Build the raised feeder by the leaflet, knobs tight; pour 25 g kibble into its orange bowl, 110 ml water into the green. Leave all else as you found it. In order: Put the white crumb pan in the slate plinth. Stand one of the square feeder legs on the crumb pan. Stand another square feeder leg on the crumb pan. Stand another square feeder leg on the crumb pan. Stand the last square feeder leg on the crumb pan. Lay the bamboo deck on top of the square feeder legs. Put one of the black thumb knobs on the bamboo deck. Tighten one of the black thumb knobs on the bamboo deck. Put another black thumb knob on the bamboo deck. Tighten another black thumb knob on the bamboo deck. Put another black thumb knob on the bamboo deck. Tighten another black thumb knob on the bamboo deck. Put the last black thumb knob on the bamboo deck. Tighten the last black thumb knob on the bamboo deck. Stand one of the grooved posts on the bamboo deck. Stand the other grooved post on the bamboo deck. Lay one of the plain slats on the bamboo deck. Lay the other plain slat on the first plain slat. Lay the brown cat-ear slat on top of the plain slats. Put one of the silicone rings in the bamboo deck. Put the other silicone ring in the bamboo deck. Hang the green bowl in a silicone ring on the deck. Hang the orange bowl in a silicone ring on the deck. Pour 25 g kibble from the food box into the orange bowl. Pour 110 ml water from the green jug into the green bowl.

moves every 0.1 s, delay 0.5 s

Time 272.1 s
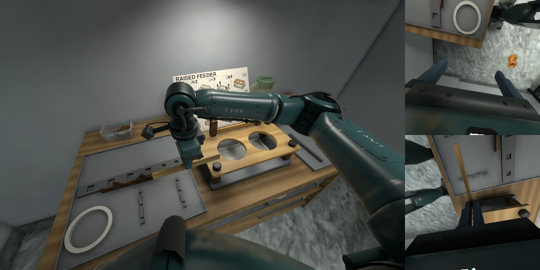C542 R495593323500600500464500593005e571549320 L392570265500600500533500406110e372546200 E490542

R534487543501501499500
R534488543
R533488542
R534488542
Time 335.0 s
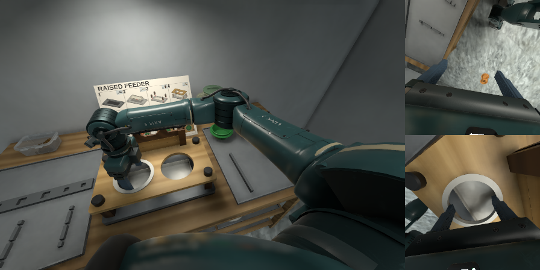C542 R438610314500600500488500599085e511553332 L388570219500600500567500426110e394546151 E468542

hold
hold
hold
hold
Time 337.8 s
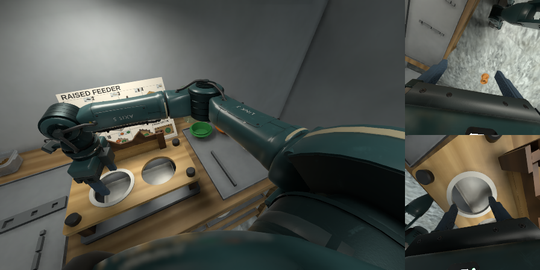C542 R436598311500600499483501599072e510546336 L389570211500600500572500431110e400546144 E464542

R550505526499509500500
R551505526499509499500
R550505526500508499500
R550505526500508499500
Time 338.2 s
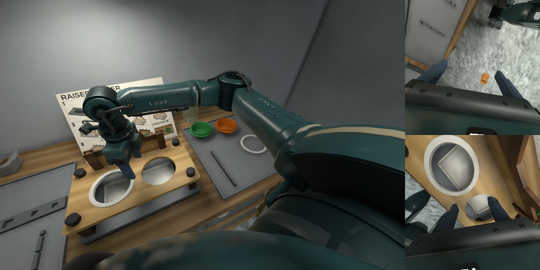C542 R456597322500600500495500600068e531547344 L389570211500600500572500431110e400546143 E464542

R550505526500509499500
R551505527500509499500
R550504526500508500500
R550504526500508500500
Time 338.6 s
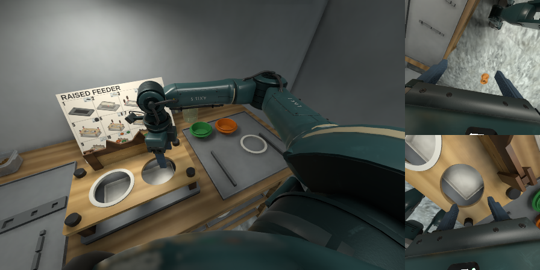C542 R478599333500600499508501600068e555548344 L389570211500600500572500431110e400546143 E464542

R550505526500508499500
R550505527500509499500
R550505527500509500500
R550505526500508500500
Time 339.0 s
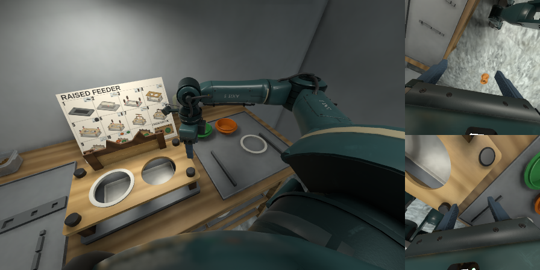C542 R499601344500600500520500598068e577547338 L389570211500600500572500431110e400546143 E464542

R550505526500508499500
R550505526500509499500
R550505527500509500500
R550504526501508500500
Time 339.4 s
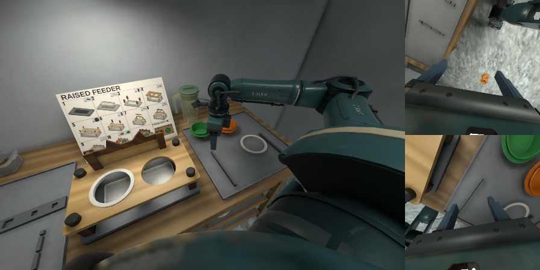C542 R521603356500600499532501595068e593546329 L389570211500600500572500431110e400546143 E464542

R549505526501508499500
R545511523500508499500
R538518519500507500500
R522524511
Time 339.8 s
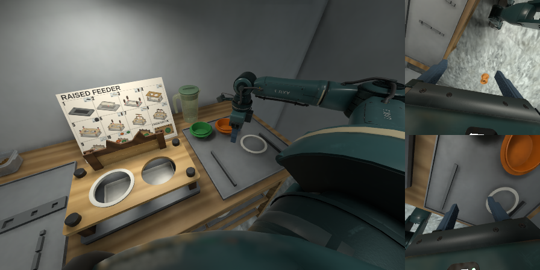C542 R542605367500600499544501590068e602544321 L389570211500600500572500431110e400546143 E464542

R508526504
R500517501
hold
hold
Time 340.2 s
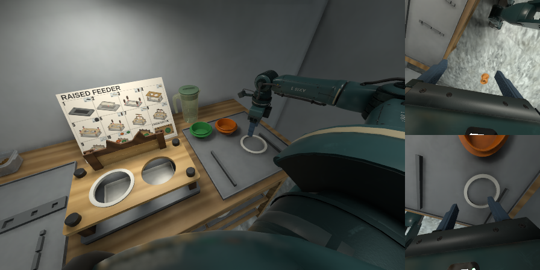C542 R562609377500600499554501584068e605543317 L389570211500600500572500431110e400546144 E464542

R499500499
R499502500
R499511500
R499522500
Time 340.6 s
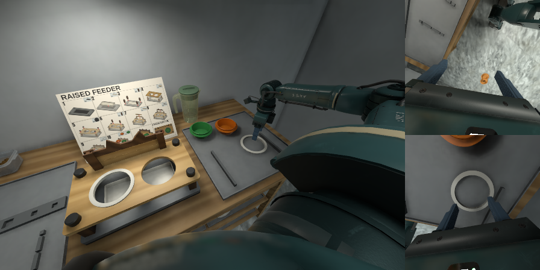C542 R566617379500600499556501583068e605544318 L389570211500600500572500431110e400546143 E464542

R499527499501501499500
R499527499
R500523500
R500519500500500500530
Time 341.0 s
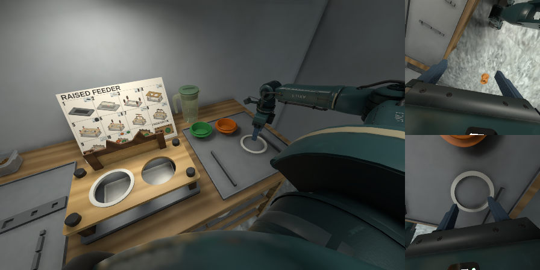C542 R565618379500600500556500583068e604544318 L389570211500600500572500431110e400546144 E464542

R500512500
hold
hold
hold
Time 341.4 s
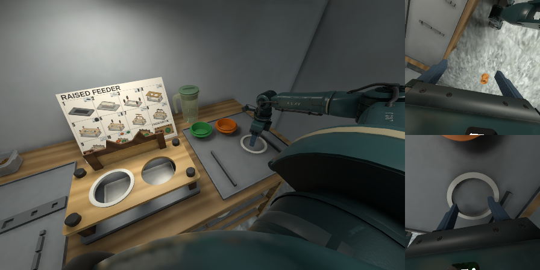C542 R565629379501600500557500582068e602546320 L389570211500600500572500431110e400546144 E464542

hold
hold
hold
hold
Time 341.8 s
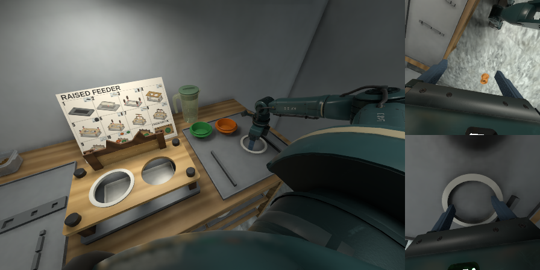C542 R565633379501600500557500582084e601547321 L389570211500600500572500431110e400546144 E464542

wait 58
R499484500
R499468500
R496456498
R489454494
R476461487
R463475480
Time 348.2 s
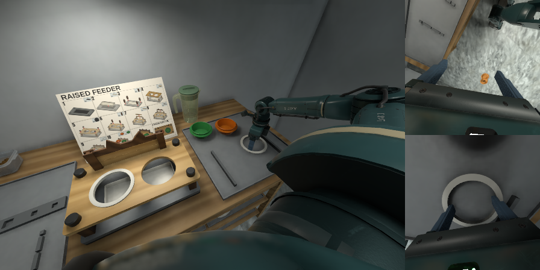C542 R565631379501600500557500582084e602547321 L389570211500600500572500431110e400546143 E464542

R454484476
R453489475
R452491474
R452492474500500501500
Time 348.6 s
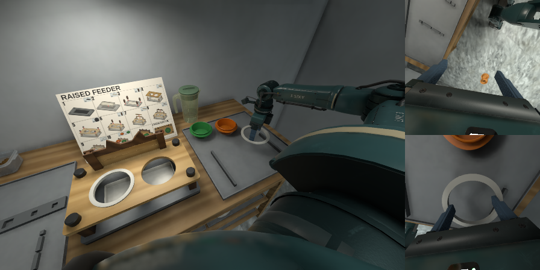C542 R560613376501600501557499582084e605543318 L389570211500600500572500431110e400546144 E464542

R452492475
R452491475e477505520
R452491474
R452491474
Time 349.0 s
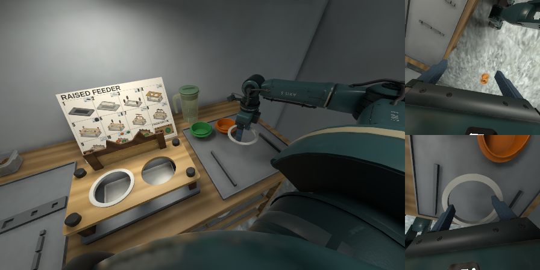C542 R540607366501600500557499582084e601545322 L389570211500600500572500431110e400546144 E464542

R452492474
R452491474
R453491474
R452491474
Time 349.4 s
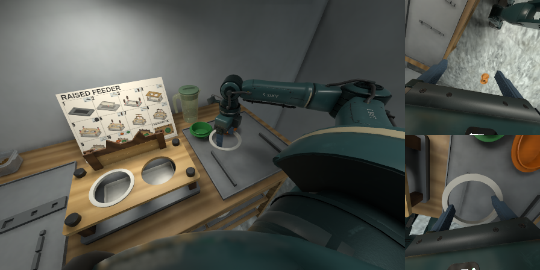C542 R520603355500600501557499582084e591547330 L389570211500600500572500431110e400546144 E464542

R452491475e452499515
R452491475e451497512
R452491474500499501500e449499508
R453493474
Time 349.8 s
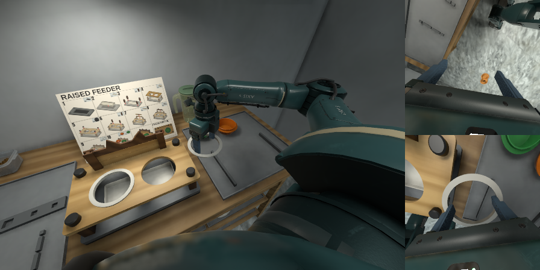C542 R499600344500600500557499582084e574551339 L389570211500600500572500431110e400546144 E464542

R458500477
R466510482
R481519490
R493523496
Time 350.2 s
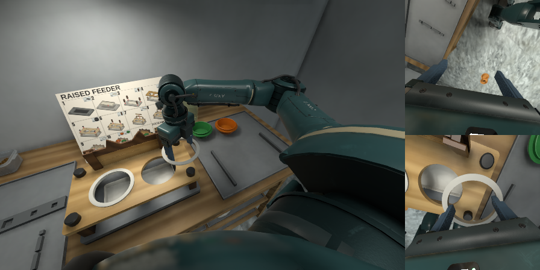C542 R479596333500600500556500583084e553550344 L389570211500600500572500431110e400546144 E464542

R500516500
hold
hold
hold
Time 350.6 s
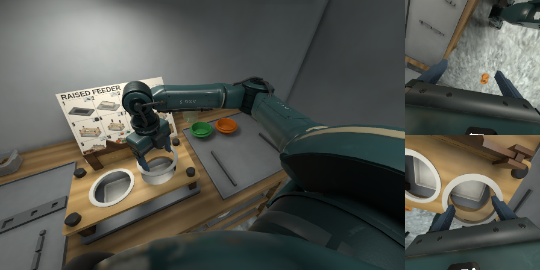C542 R465599325500600500556500583084e537553344 L389570211500600500572500431110e400546144 E464542

hold
hold
R500500500
hold
hold
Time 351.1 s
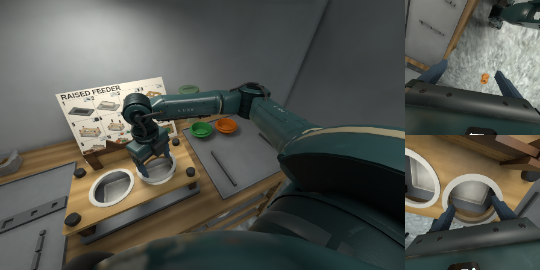C542 R465603325499600500556500583084e538555344 L389570211500600500572500431110e400546144 E464542

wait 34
R500501500
R500503500
R500504501500500499500
R500505501
R500505500
R501505500
R501505500499500499500
R500505501
R499505500
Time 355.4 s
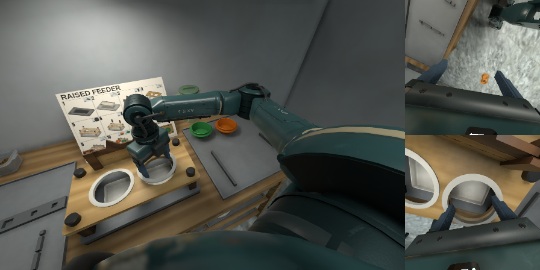C542 R465604325500600500556500583084e537555344 L389570211500600500572500431110e400546144 E464542

R500505500
R500505500
R500505500
R500505500
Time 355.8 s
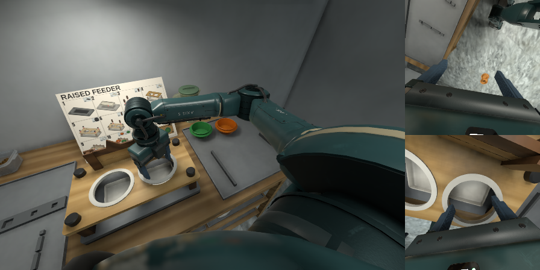C542 R465606325501600499556500583084e537556343 L389570211500600500572500431110e400546144 E464542

R500505500
R500505500
R500500500
hold
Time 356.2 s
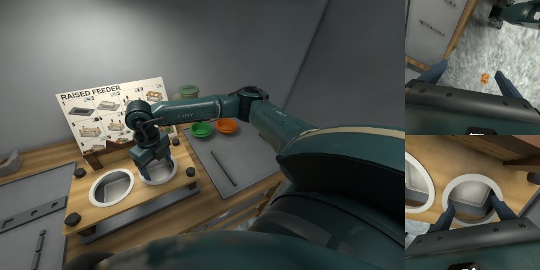C542 R465609325501600499556500583084e537557343 L389570211500600500572500431110e400546144 E464542

hold
hold
hold
hold
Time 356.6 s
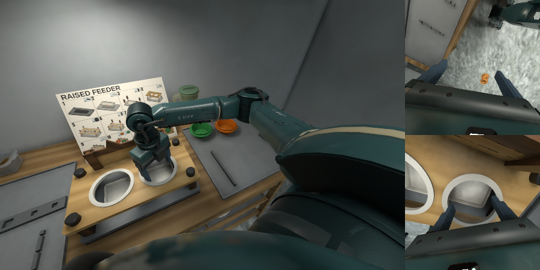C542 R465610325501600499556500583084e537558343 L389570211500600500572500431110e400546144 E464542

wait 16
R500500500500500500488
hold
hold
hold
hold
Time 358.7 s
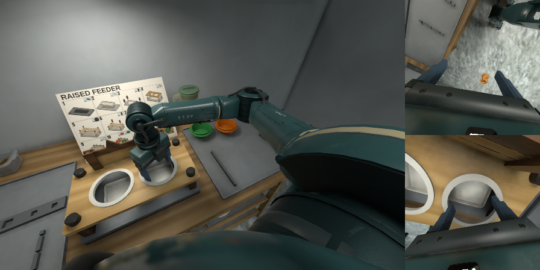C542 R465609325501600499556500583084e537558343 L389570211500600500572500431110e400546144 E464542

R501491501
R501476502
R506471513500497500500
R515479530500494500538
R522490544500492500500
